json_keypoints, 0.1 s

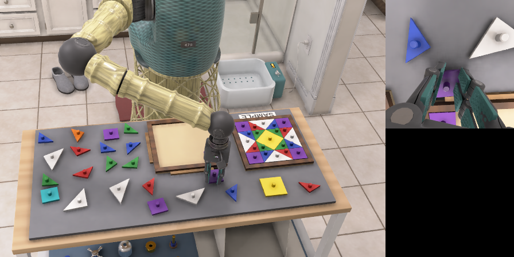R 750 -1 885, 1 0 -100, -33 -94 0, 27. Base. Camera 1800 -341 2124, -71 17 -68, 18 98 6
{"arm": {"points": [749.4, -0.1, 1004.8, 758.2, 21.6, 884.8, 742.7, -22.6, 884.8]}, "base": [0.0, 0.0, 0.000]}

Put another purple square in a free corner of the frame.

{"arm": {"points": [749.8, 0.6, 997.8, 758.3, 22.4, 877.7, 742.8, -21.9, 877.8]}, "base": [0.1, 0.0, 0.000]}
